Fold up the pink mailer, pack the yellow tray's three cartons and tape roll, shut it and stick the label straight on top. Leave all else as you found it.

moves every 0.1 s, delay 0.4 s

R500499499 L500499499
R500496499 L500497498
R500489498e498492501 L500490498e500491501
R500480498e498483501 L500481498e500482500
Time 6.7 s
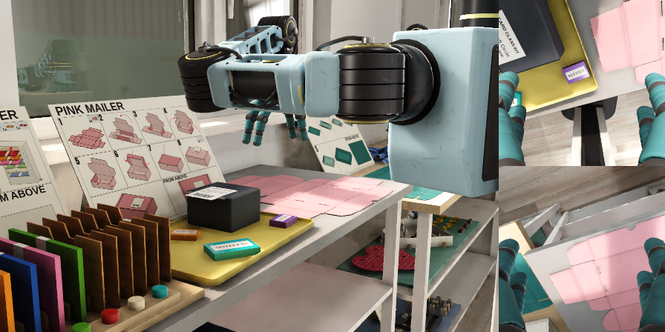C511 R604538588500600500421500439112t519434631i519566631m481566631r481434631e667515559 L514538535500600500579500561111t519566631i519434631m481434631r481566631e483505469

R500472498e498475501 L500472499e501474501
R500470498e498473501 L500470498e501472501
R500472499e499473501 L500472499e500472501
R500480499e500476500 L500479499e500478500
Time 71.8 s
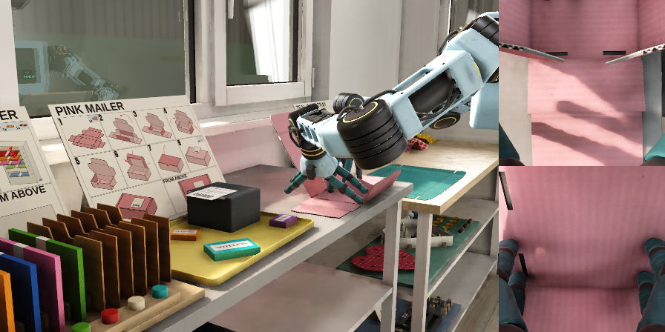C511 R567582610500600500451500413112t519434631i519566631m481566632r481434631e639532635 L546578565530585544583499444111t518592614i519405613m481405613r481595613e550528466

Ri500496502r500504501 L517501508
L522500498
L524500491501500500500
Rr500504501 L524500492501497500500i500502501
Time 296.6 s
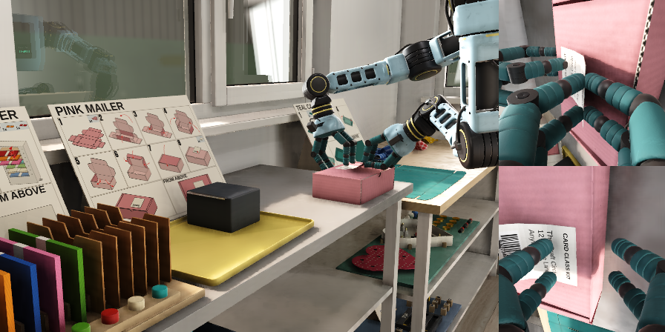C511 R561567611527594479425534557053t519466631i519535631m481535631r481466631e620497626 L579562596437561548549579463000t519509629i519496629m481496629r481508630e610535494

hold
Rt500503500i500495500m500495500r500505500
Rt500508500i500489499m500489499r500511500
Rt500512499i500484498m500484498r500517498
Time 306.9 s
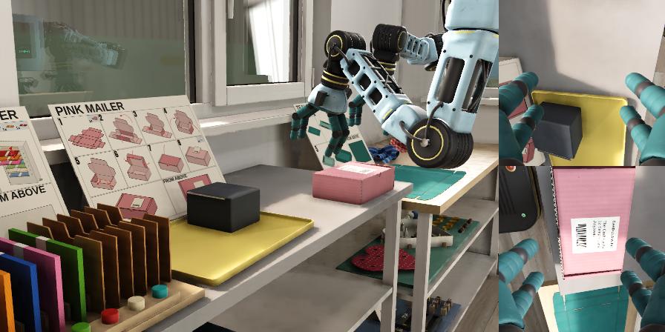C511 R580536590487599509422484560080t519452631i519548632m481548631r481452631e637491642 L537543550476595519575531442079t519548631i519452631m481452631r481548631e587535489

hold
R501500499
hold
hold
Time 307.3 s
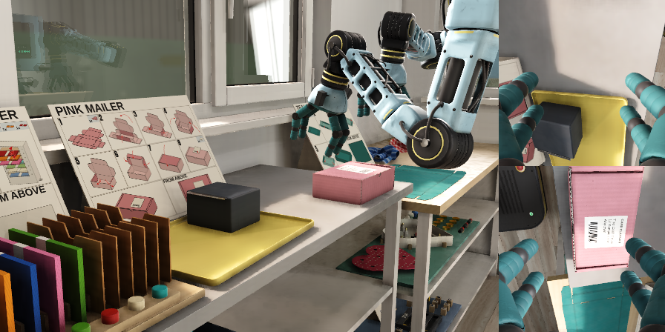C511 R583531586489599509421486560080t519452631i519548632m481548631r481452631e634490641 L537543550476595519575531442079t519548631i519452631m481452631r481548631e587535489

hold
hold
hold
hold
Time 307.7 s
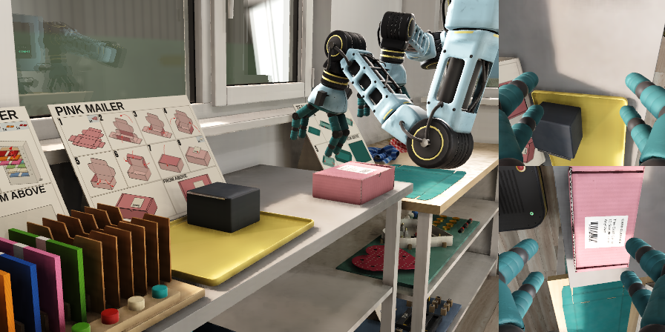C511 R583531586489599509421486560080t519452631i519548632m481548631r481452631e634490641 L537543550476595519575531442079t519548631i519452631m481452631r481548631e587535489

hold
hold
hold
hold
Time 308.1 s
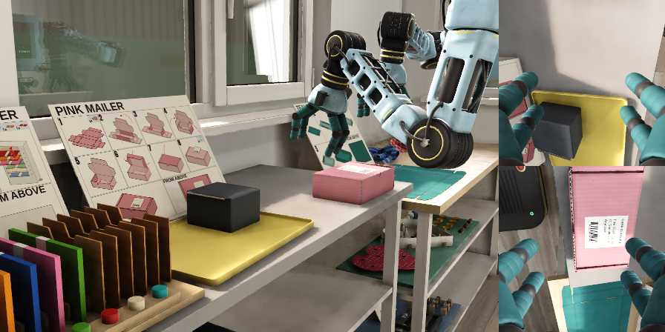C511 R583531586489599509421486560080t519452631i519548632m481548631r481452631e634490641 L537543550476595519575531442079t519548631i519452631m481452631r481548631e587535489

done
